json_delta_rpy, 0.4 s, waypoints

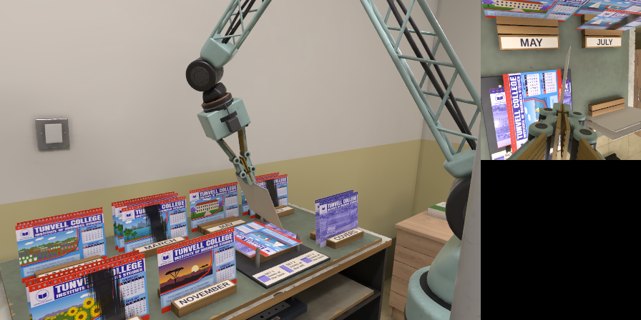R 640 58 236, -9 -41 -91, -19 -89 42, 0. Camera -147 731 498, 76 -62 -20, -63 -78 2

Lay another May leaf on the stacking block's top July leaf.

{"arm": {"position": {"x": -47.9, "y": 1.6, "z": -18.6}, "rotation": {"roll": -3.1, "pitch": 0.7, "yaw": 11.5}}}
